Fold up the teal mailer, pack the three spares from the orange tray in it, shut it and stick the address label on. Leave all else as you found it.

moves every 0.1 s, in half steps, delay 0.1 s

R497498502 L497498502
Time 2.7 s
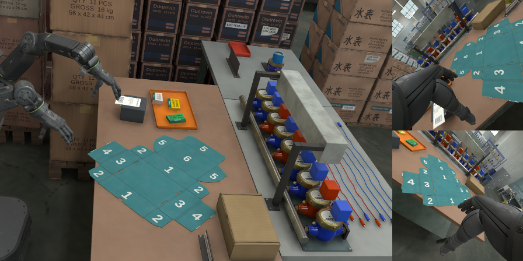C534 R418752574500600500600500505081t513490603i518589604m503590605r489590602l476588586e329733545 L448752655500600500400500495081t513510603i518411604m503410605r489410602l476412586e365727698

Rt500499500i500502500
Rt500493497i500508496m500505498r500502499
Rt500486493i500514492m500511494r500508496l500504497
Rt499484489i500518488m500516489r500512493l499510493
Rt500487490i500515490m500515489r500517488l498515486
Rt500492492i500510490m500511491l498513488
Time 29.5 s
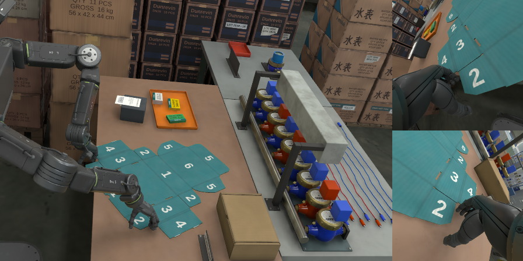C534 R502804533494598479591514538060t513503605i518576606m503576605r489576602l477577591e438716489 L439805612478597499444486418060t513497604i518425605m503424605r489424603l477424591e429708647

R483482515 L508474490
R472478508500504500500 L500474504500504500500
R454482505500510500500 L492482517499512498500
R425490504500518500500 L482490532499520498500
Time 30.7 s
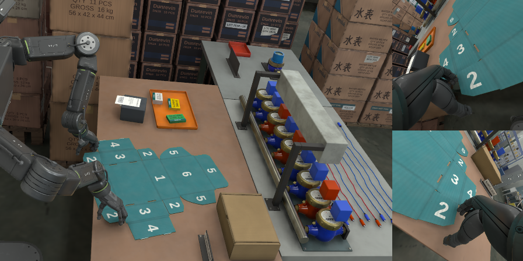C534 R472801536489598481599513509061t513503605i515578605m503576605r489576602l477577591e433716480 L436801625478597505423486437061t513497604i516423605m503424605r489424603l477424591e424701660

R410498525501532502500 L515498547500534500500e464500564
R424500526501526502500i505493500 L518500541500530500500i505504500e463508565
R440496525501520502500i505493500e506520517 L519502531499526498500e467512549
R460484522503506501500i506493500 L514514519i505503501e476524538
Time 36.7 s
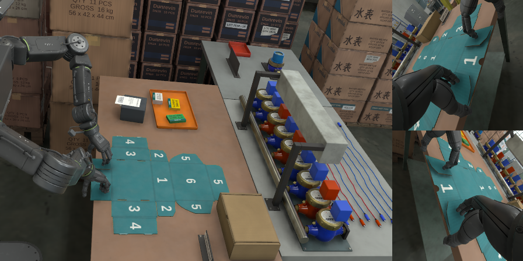C534 R454802567496599490572510569061t513503605i518577605m503576605r489576602l477577591e438718490 L449801614491599510410488541060t513497604i517427606m503424605r489424603l477424591e410715680

R509386499500504500500e499422484 L504382502503496501500
R524392493497508499500i500498501 L513384513503492501500i500499500e487424513
R547414485496516500500i500497501 L531406530503486501500i499502500e486434511
R577442476494524501500 L553436552504478500500i499503500e488452507
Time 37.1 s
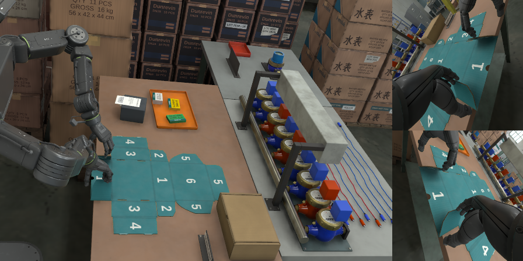C534 R456787567496599490573510567062t513503605i518578605m503576605r489576602l477577591e438708488 L450787615490599511409487540062t513497604i519421605m503424605r489424603l477424591e408706682

R604468466493532500500 L576464573504470500500e491470505
R619486460491538501500 L590482588506464499500
R625496456490540499500 L597494596506458499500
R625508456490544499500 L598504594506454499500
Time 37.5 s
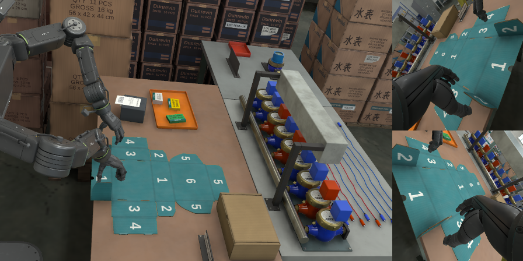C534 R470780563493599487582513555060t513503605i518576606m503576605r489576602l477577591e438702488 L460779624489599511405486527061t513497604i518424605m503424605r489424603l477424591e406700684

R624522457489550497500 L598518590508450498500
R620538459491556496500e525528560 L597534586509444499500e541522460
R619552460491564496500 L596552579511436498500
R615564462491568496500 L598564576511432498500
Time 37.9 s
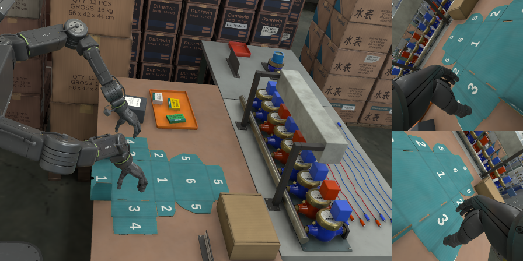C534 R489782556489598484594515532060t513503605i518576606m503576605r489576602l477577591e441704494 L476781639486598511401485501061t513497604i518424605m503424605r489424603l477424591e409701681

R615570462490570495500 L596570572511428498500
R596564469490562495500 L583564562509438499500
R562544478492542495500 L553544540506458499500
hold
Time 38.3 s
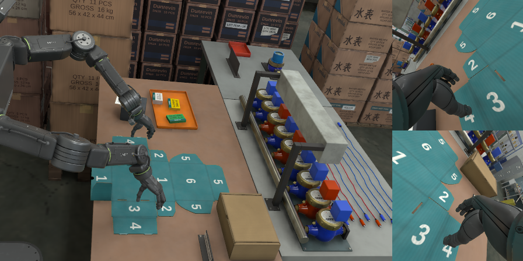C534 R507792551484597484599515496060t513503605i518576606m503576605r489576602l477577591e445712507 L491791650481598510408485465061t513497604i518424605m503424605r489424603l477424591e418709671

hold
hold
L499500498502498499500
R500500500500500500500 L500500500
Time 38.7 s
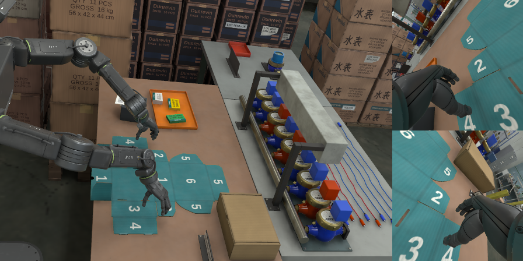C534 R511795549484597484598514487060t513503605i518576606m503576605r489576602l477577591e445715512 L494794653480598509411486456061t513497604i518424605m503424605r489424603l477424591e420712667

hold
hold
hold
hold
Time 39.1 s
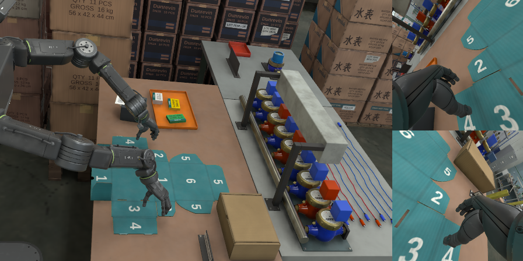C534 R511795549484597484598514487060t513503605i518576606m503576605r489576602l477577591e445716512 L494794653480598510411487455061t513497604i518424605m503424605r489424603l477424591e420713667

hold
L498498497
hold
hold
L496498498
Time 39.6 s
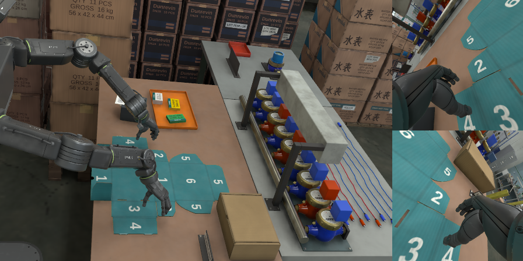C534 R511795549484597484598514487060t513503605i518576606m503576605r489576602l477577591e445716512 L494794653480598510411487455061t513497604i518424605m503424605r489424603l477424591e420713667

hold
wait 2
R497518499 L500520496500502500500
R497538502502500499500 L505540492
R498554504 L507560489500504500500e518540461
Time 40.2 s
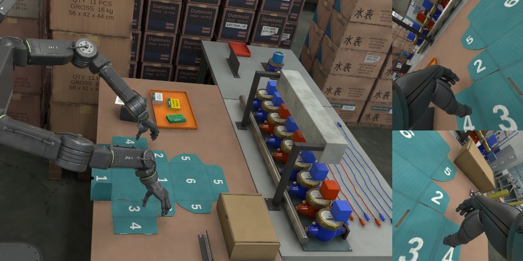C534 R511796549484597484598514487060t513503605i518576606m503576605r489576602l477577591e445716512 L494795652480598510411487456061t513497604i518424605m503424605r489424603l477424591e420713666

R500558507 L510564486500504500500e514546458
R498542515 L508546479e515536460
R495522522 L505524474500502500500
R492494521 L501494476
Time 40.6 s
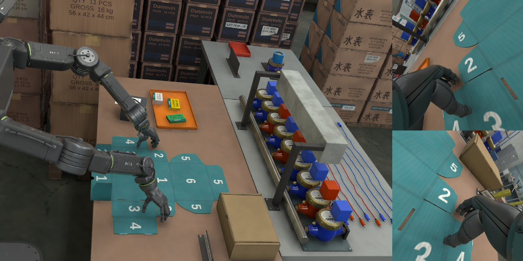C534 R512804551484598484598514487060t513503605i517575606m503576605r489576602l477577591e444722516 L496804650480597510411486457061t513497604i517424605m503424605r489424603l477424591e422719661

R491482515i501500500 L497480480
R484478501e503480486 L488478481
R473482486i502498500e503476470 L477482474500502500500i502502501
R461488475e500476458 L466488467i502503501
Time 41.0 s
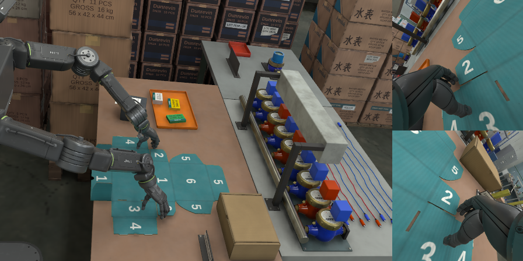C534 R511802552484597484598513486061t513503605i516578605m503576605r489576602l477577591e445721517 L496802647480597510411486457062t513497604i516422605m503424605r489424603l477424591e423718660

R457490472e496476455 L463494467
R465480482503494501500i503496500 L470508474i503505500
R476466496506488501500 L482522485
R485450514507476500500i503496500 L490522492
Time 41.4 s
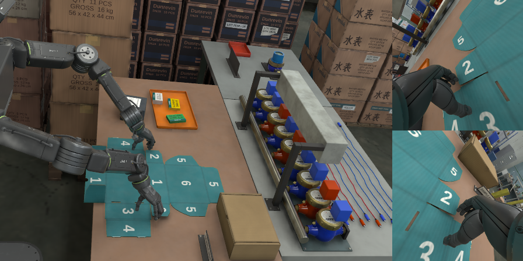C534 R505800548485598484598513487061t513503605i516577605m503576605r489576602l477577591e445717510 L491802643480597511410487458062t513497604i516423605m503424605r489424603l477424591e422716662

R488438531507464500500 L495516496i504505501
R488438545510456501500
R487446560513450502500i504496501 L497504499i504505501
R488466571514446503500i505495501 L497504502
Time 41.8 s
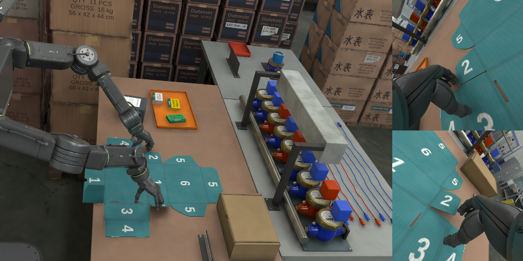C534 R504791552488598485599513504061t513503605i514577604m503576605r489576602l477577591e444711504 L491804643481598511411487457062t513497604i515422605m503424605r489424603l477424591e422718662

R487486581513444506500i507495501 L498504504i505506501
R487514586511444507500m501500500e507516531 Li505507501
R485540587508444509500i509497502e508526544 Le502500496
R488570576504444510500i509498502 Li504508501
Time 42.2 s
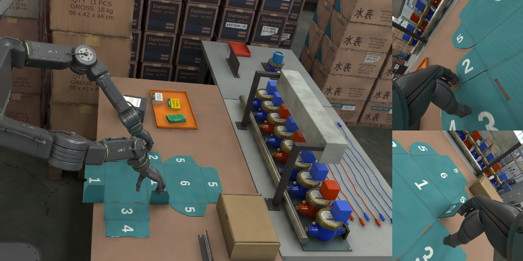C534 R504785564493599490594510532059t513503605i515574604m503576605r489576602l477577591e444709504 L490804644481598511410488457062t513497604i518422605m503424605r489424603l477424591e422718662

R492592556499446510500i506497502
R501588539500446504500i503497501 L500506496499502503500i501507500
R500574526501450502500i502500500
R497552514500462500500i500502500 L492506491i501501500
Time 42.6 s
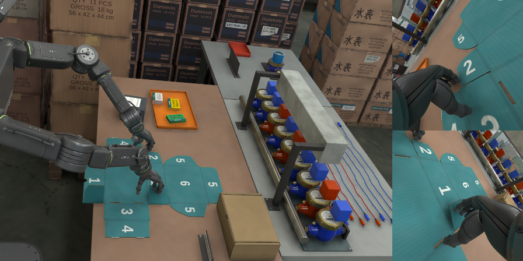C534 R503799573492599488581514558058t513503605i523572606m503576605r489576602l477577591e445717512 L492804644482598511410488458059t513497604i519428605m503424605r489424603l477424591e422717662

R499530506i499502500 L493504488
R496520500i499505500 L497492488i501501500
Ri500506500 L500478488
Ri500508500 L502462487497508502500i501503501
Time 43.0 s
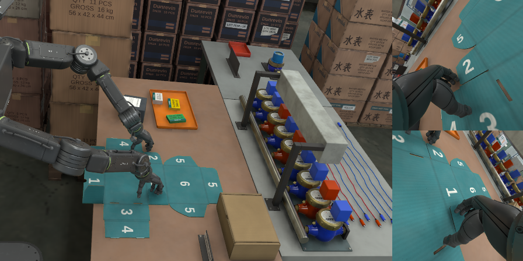C534 R503802574495599488573512567057t513503605i520569605m503576605r489576602l477577591e444722514 L490804643481598511410487458061t513497604i518424605m503424605r489424603l477424591e422717662

Ri500510500 L501450483496514500500
Ri499512500 L501442476494526499500
Ri499514500 L504436465492536498500
Ri499515500 L507438451490544499500
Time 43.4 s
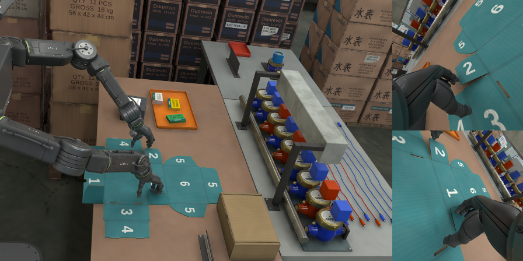C534 R503802575495599489573511568057t513503605i518569605m503576605r489576602l477577591e444722514 L491796642482598511407487465061t513497604i515424606m503424605r489424603l477424591e422714664

Ri499516499e498508508 L511446437487550498500i504504500e495468510
Ri499518499 L513466426487554501500i506504500e502482499
Ri500518498 L513490419487556501500i508504500e509496488
Ri500519498 L515516413488556503500
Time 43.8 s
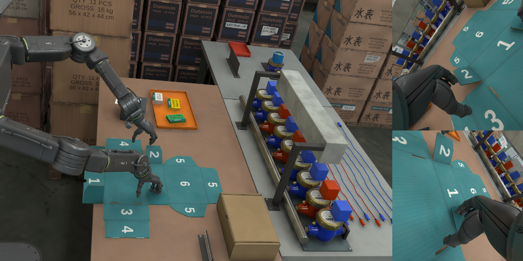C534 R502801575495599488572511568057t513503605i517570606m503576605r489576602l477577591e444722514 L492787634487599510401488488060t513497604i513426605m503424605r489424603l477424591e420708667

R504520495i501519497 L516544415490556506500i509502501
Ri501519497 L514572428494556509500
Ri500518496 L514590447496554509500i503504502
R504520500495502503500i499518496 L516586464499554506500
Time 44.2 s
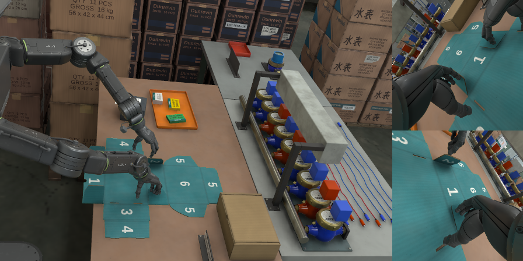C534 R502801574495599489572511568059t513503605i519573606m503576605r489576602l477577591e444722514 L494791621489599509403487519060t513497604i522426605m503424605r489424603l477424591e423711663

R502520499 L513572475499550503500
Ri498522496 L509552488500536500500i499500500
R501512497i498523496 L506526494
R502476499i498524495 L503474498i498498500e500480507
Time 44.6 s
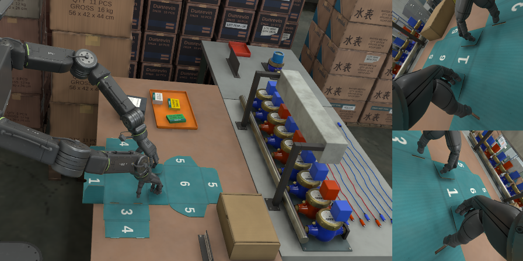C534 R503802574495599489572511568059t513503605i518572605m503576605r489576602l477577591e444722514 L496801617490599511410486542058t513497604i522429606m503424605r489424603l477424591e424720657

R501434502 L502432499i498496500e498452520
R499398498495504503500e506430475 L498396504501498502500i498496500e494430532
R487378487496508500500i501495502e503416463 L484380512503494501500i498497499e488422538
R476390461497516499500i501485504e496422448 L464396529502486499500i498498499e480428548
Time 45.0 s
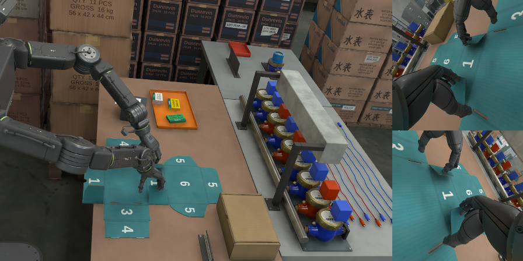C534 R504793574494599487573513567069t513503605i516594601m503576605r489576602l477577591e445717512 L498792617490599511411486543060t513497604i519425606m503424605r489424603l477424591e424715660

R470418436496524498500i501484504 L453422553503476498500
R467452408494534499500i501489502 L442456578504464500500i499500500
R464480388494544499500 L432480596507456500500
R461500376493550497500 L424502606507450500500
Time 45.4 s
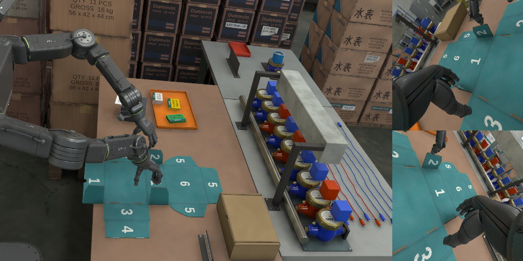C534 R499780564493599486581514557061t513503605i518577605m503576605r489576602l477577591e443706502 L490780626489599511406486531061t513497604i518424605m503424605r489424603l477424591e419704669

R456516372493554497500i500499500e465490416 L421514608509448499500e440492570
R453530374493554497500 L420532606509446499500e445506560
R454546376492556498500 L420546603507444500500e452512548
R454560380493558500500 L422560602508442502500
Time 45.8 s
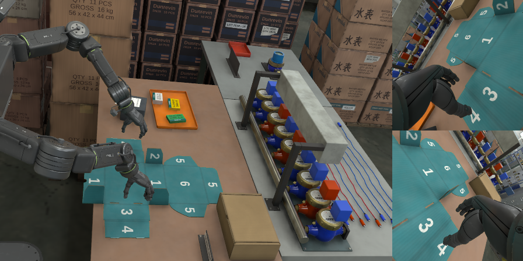C534 R493783545491598485594513531060t513503605i518576605m503576605r489576602l477577591e438704488 L479783642487598512401486503061t513497604i518424605m503424605r489424603l477424591e410702680

R455566382491558501500 L425566600508442502500
R455570382491558501500e478526469 L424568598508442502500e455544537
R457566388492556498500e475530466 L428564594508446502500e454548536
R468548418494540499500e479526473 L444546570507460500500
